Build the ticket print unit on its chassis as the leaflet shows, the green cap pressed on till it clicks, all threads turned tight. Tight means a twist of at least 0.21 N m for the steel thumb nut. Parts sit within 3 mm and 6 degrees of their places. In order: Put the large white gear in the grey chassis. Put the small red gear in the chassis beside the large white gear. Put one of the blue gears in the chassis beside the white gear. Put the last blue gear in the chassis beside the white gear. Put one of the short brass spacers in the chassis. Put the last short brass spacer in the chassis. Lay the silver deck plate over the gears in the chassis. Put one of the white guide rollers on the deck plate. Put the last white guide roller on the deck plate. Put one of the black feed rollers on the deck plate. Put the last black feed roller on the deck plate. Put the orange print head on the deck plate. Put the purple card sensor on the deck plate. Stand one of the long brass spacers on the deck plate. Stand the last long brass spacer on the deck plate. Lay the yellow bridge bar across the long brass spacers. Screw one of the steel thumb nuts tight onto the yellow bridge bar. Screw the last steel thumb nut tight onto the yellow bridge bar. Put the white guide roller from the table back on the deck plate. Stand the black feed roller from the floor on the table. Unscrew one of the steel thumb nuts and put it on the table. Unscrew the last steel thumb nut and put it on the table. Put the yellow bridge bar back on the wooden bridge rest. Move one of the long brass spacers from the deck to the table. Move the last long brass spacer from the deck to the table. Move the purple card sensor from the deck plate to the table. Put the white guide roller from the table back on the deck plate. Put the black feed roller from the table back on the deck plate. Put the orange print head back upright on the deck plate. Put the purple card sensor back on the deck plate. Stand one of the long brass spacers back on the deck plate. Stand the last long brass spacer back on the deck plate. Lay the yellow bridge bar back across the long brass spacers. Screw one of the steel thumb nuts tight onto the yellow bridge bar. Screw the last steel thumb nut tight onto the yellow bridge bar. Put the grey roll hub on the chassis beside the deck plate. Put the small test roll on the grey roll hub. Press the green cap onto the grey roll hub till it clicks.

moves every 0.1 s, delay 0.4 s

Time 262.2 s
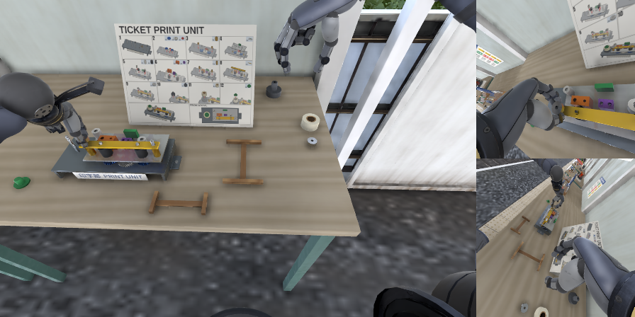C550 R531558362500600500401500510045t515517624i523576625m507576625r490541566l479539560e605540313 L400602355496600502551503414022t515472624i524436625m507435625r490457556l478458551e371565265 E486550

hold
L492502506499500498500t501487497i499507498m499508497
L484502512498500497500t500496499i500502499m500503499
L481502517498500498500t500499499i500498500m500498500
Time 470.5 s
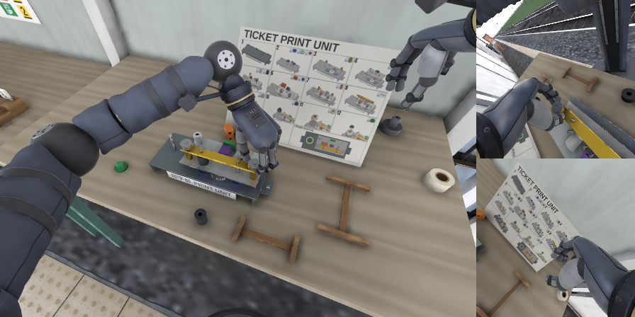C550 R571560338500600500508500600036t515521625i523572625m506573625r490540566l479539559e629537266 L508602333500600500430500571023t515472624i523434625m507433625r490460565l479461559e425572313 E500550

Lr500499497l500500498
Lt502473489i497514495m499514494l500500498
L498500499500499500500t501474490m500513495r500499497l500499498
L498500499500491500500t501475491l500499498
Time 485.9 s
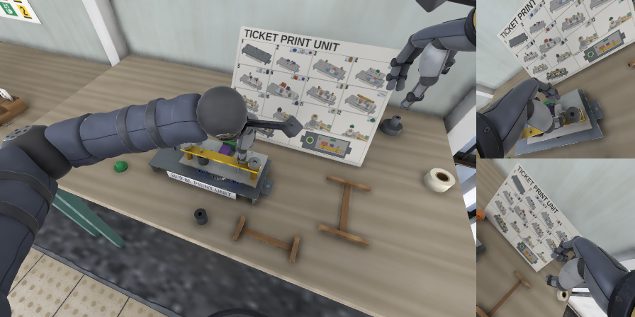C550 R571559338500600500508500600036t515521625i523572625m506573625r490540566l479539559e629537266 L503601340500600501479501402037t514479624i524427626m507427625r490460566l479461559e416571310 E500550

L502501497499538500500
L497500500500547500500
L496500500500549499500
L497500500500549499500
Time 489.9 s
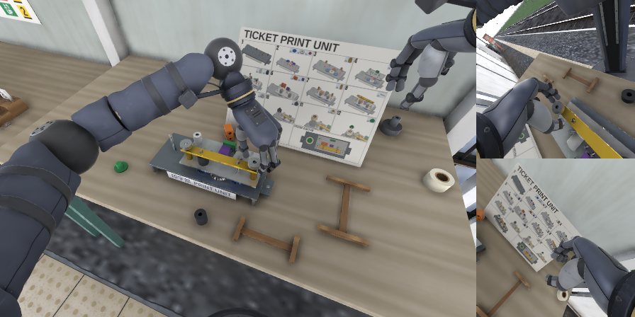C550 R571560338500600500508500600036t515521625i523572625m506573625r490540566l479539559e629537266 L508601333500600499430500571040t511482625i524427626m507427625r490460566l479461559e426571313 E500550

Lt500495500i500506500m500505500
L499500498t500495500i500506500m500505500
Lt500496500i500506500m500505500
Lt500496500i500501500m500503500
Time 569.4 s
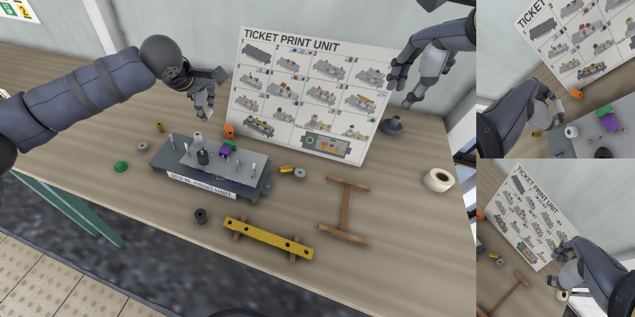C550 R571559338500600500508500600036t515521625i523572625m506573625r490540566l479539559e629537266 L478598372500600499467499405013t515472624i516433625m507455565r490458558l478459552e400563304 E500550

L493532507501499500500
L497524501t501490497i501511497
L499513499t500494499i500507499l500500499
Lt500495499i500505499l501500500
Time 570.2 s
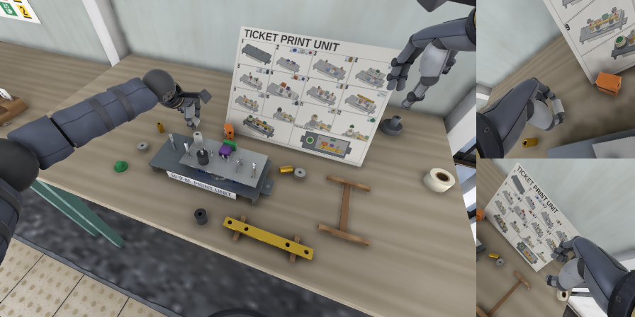C550 R571559338500600500508500600036t515521625i523572625m506573625r490540566l479539559e629537266 L464623391500600500478500402012t515472624i515434625m507455563r490457556l478458551e403573304 E500550

L499502498
L499506498
L499509498501499500500
L499508499
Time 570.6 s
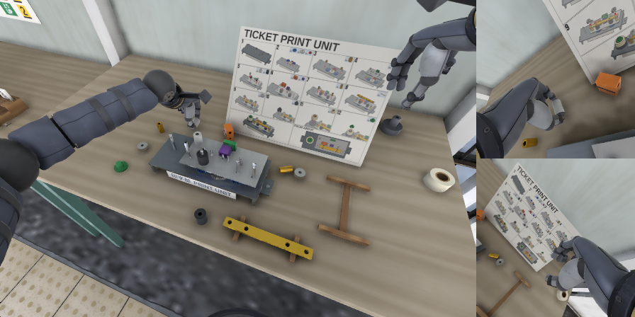C550 R571559338500600500508500600036t515521625i523572625m506573625r490540566l479539559e629537266 L464623391500600500478500402013t515472624i515433625m507456565r490457557l479458552e403573304 E500550

L499506499
hold
L499501498
hold
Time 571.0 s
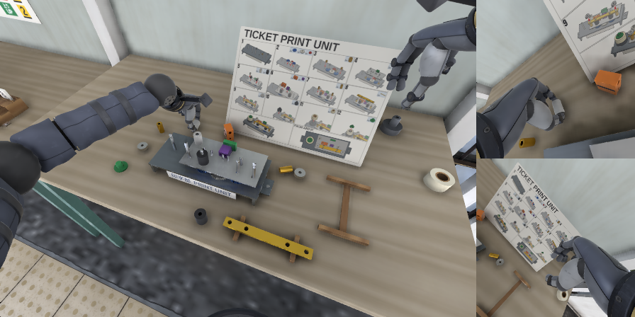C550 R571559338500600500508500600036t515521625i523572625m506573625r490540566l479539559e629537266 L464625391500600501479501402013t515472624i515433625m507456565r490457557l479458552e403574304 E500550

hold
Lt500497499i501503499
Lt499500500i500501500
Lt500501500i500498500
Lt500503500i500497500
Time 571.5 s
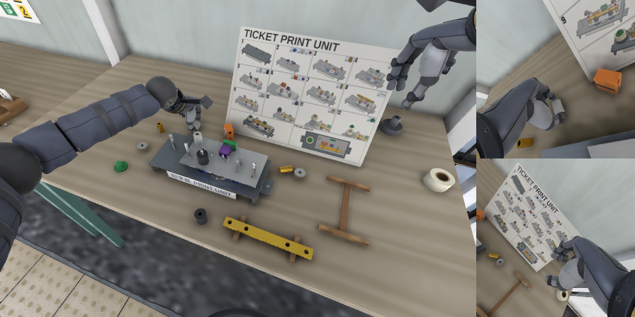C550 R571559338500600500508500600036t515521625i523572625m506573625r490540566l479539559e629537266 L464626391500600501479501402013t515472624i515433625m507456565r490457557l479458552e403574304 E500550

Lt501504500i500496500
Lt500507500i500493500m500501502r500500502l500501502
Lt500506500i500495500m500501505r500502504l500502503
Lm500500506r500500504l501502503
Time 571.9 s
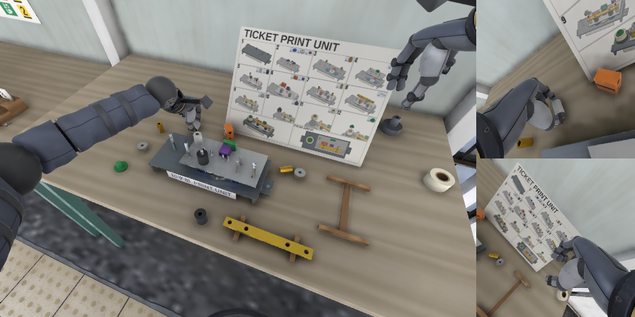C550 R571559338500600500508500600036t515521625i523572625m506573625r490540566l479539559e629537266 L464626391500600501479501402015t515473624i515432625m507455565r490457557l479458552e403574304 E500550

Lm500500506r500501505l501502503
Lr500501505l501501503
Ll500500502
Lm500500501l500500502
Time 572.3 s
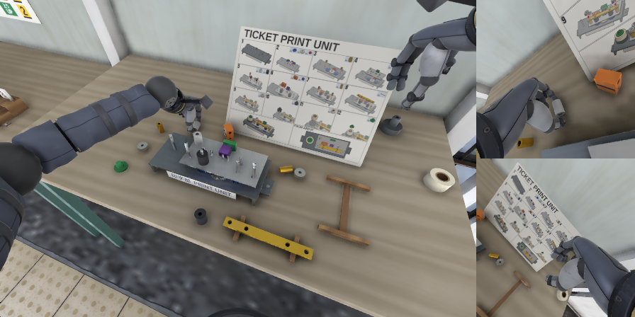C550 R571559338500600500508500600036t515521625i523572625m506573625r490540566l479539559e629537266 L464626391500600501479501402025t515480624i515425625m507457569r490459560l478460554e403574304 E500550

hold
Ll500500502
hold
hold
L499492499500501500500t500498500i500502500
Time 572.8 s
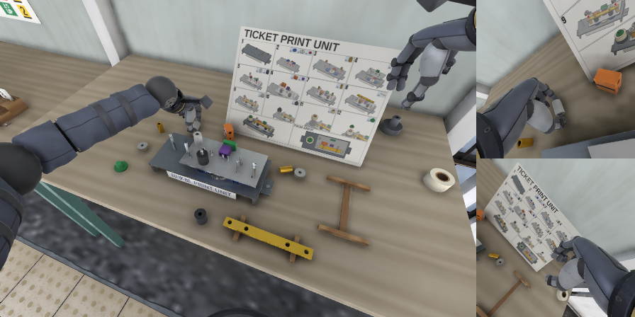C550 R571559338500600500508500600036t515521625i523572625m506573625r490540566l479539559e629537266 L464626391500600501479501402026t515481624i515425625m507456573r490459565l479461558e403574304 E500550

L499486498500503501500t500493499i500507499m500500499r500500499l500499499
L500487498501508503500t500498500i500502500m500500501r500500501l501500500
L500494498502513505500t500494499i500506499m500500499r500500499l501500499
L500498498503516507500t500502501i500499501m500500501r500500501l500500501
L500499498503517507500e509493507
L500499498503517507500
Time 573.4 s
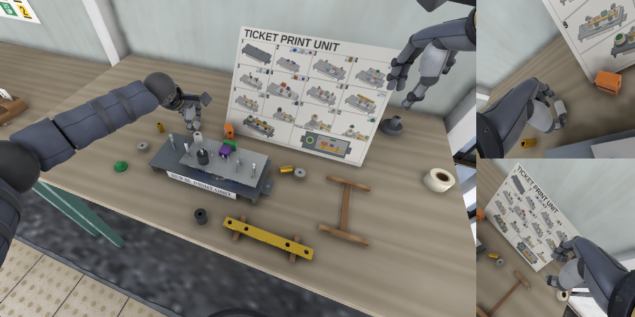C550 R571559338500600500508500600036t515521625i523572625m506573625r490540566l479539559e629537266 L464623391500600501477500403022t515479624i515427625m507456574r490459566l478461559e403573304 E500550

L499499498504517507500t500501500i500499500
L499500497505517506500
L499499497505517506500
L499499497505517506500
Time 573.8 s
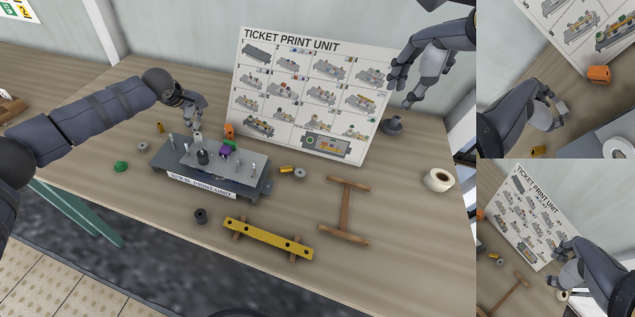C550 R571559338500600500508500600036t515521625i523572625m506573625r490540566l479539559e629537266 L464621390492600504459501409019t515477624i515429625m507457574r490460566l479461559e402571304 E500550

L500499498505517505500
L500499498506517504500
L499499497506517504500
L498500497507517504500
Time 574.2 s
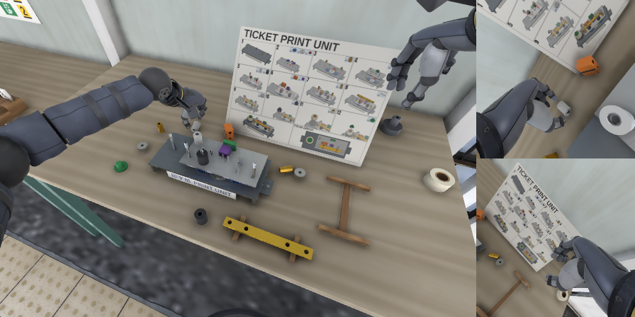C550 R571559338500600500508500600036t515521625i523572625m506573625r490540566l479539559e629537266 L464621390483597515435500424022t515479624i515428626m507457574r490459566l478461560e401569304 E500550

L498500497507517504500
L499500497507517504500
L499499497507517503500e503499502
L498500497507517502500
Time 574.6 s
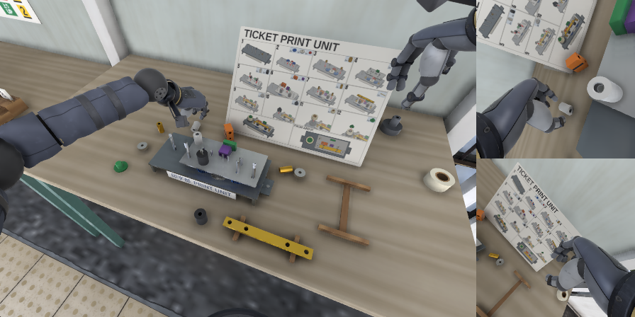C550 R571559338500600500508500600036t515521625i523572625m506573625r490540566l479539559e629537266 L464620391482594527418501443022t515479624i515428626m507457574r490459566l478461560e399569303 E500550

L497499497508517502500
L497500497508517502500
L498500497508517501500
L498501497508517500500
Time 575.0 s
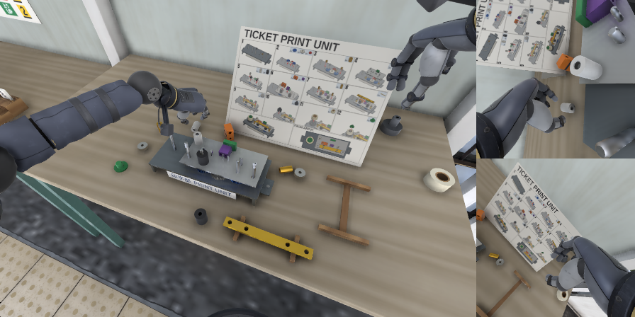C550 R571559338500600500508500600036t515521625i523572625m506573625r490540566l479539559e629537266 L464619390485590541406500465022t515479624i515428626m507457574r490459566l478461560e396570301 E500550

L498500497508517500500
L498499498508517500500
L498499498507515500500
L498501498505511499500
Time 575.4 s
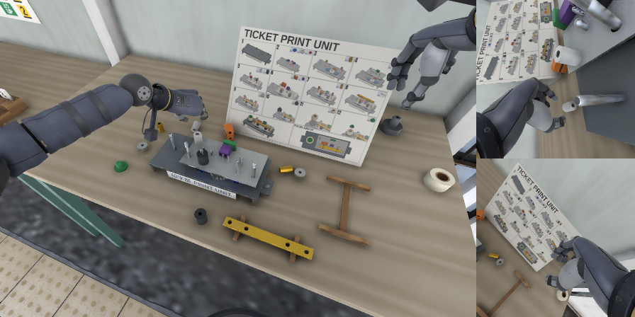C550 R571559338500600500508500600036t515521625i523572625m506573625r490540566l479539559e629537266 L464619390495584554401500490022t515479624i515428626m507457574r490459566l478461560e394572299 E500550

L499501499504507499500
L499502498502504500500
hold
hold
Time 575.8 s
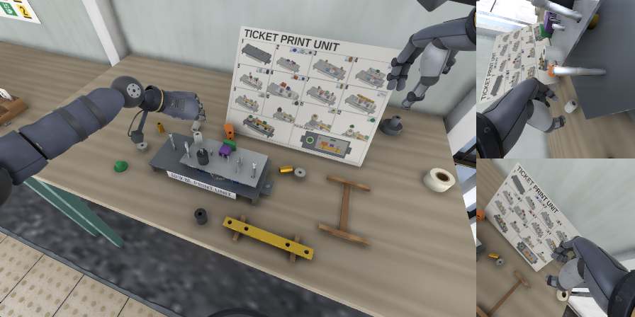C550 R571559338500600500508500600036t515521625i523572625m506573625r490540566l479539559e629537266 L464618390507578562401500512022t515479624i515428626m507457574r490459566l478461560e393576297 E500550

L497506498500501500500
L495512497
L496516497
L498515498
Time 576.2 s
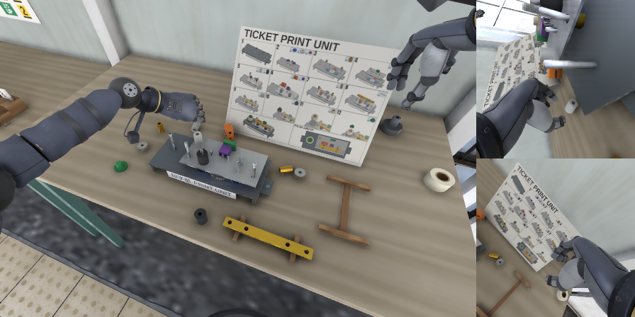C550 R571559338500600500508500600036t515521625i523572625m506573625r490540566l479539559e629537266 L464618390514575564402500521022t515479624i515428626m507457574r490459566l478461560e394578296 E500550

L499513498
L499512498
L499508499e510500507
hold
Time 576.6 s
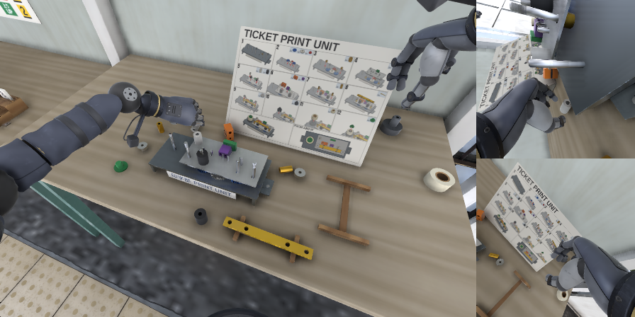C550 R571559338500600500508500600036t515521625i523572625m506573625r490540566l479539559e629537266 L463622389514575564402500522022t515479624i515428626m507457574r490459566l478461560e394580296 E500550

hold
hold
Lt500495500i500505500
Li500506500
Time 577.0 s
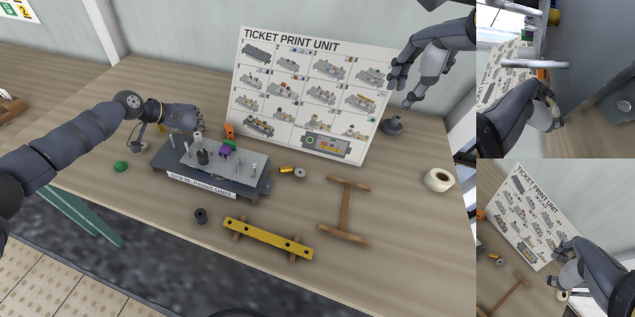C550 R571559338500600500508500600036t515521625i523572625m506573625r490540566l479539559e629537266 L463627389514575564402500522022t515479624i515428626m507457574r490459566l478461560e395582295 E500550

Lt500495500i500506500
Lt500495500i500506500
Lt500496500i500506500
Lt500496500i500507500
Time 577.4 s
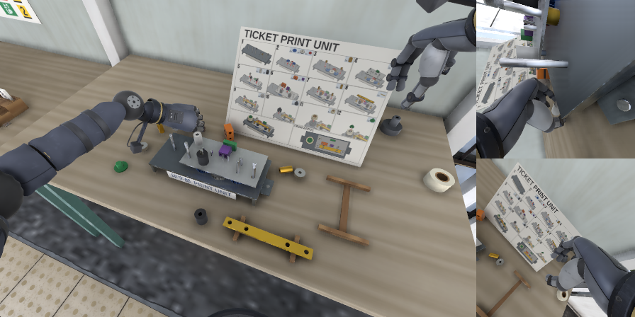C550 R571560338500600500508500600036t515521625i523572625m506573625r490540566l479539559e629537266 L463627389514575564402500522018t515477624i515430626m507457574r490459566l478461560e395581295 E500550

Lt500498500
Lt500494498i501507497m500500499r500500499l501500499
Lt501487496i502513495m500500497r500500497l501500497
Lt502482494i503516493
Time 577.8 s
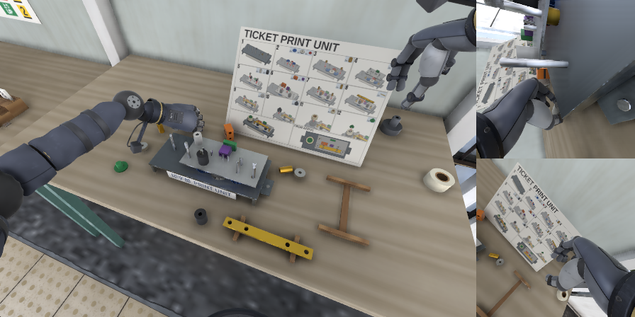C550 R571560338500600500508500600036t515521625i523572625m506573625r490540566l479539559e629537266 L463627389514575564402500522010t515472624i515436626m507457574r490459566l478461560e395581295 E500550

Lm500500497r500500497l501500497
Lt502482495m500500497r500500497l501500497
Li503516495m500500497r500500497
Lm500500497r500500497l500500498
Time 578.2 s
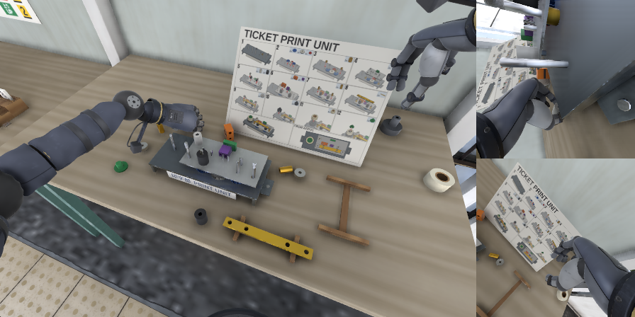C550 R571560338500600500508500600036t515521625i523572625m506573625r490540566l479539559e629537266 L463627389514575564402500522008t515471624i516440625m507456573r490459564l479461558e395581295 E500550

Lm500500497r500500497l500500498
L499499498
L499494498t502484495i502518494m500500497r500499497l500499498
L499488499499499500500
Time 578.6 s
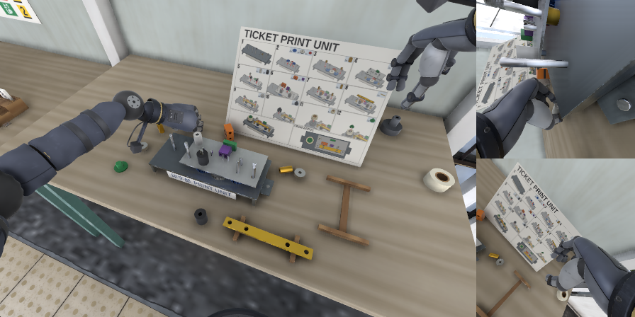C550 R571560338500600500508500600036t515521625i523572625m506573625r490540566l479539559e629537266 L463627389514575564402500522007t515470624i516439625m507456569r490460561l479461555e395581295 E500550

L499488500495495501500m500500497
L500491500491491502500
L501493500489489502500m500499498r499499499l500499499
L501495500488488501500
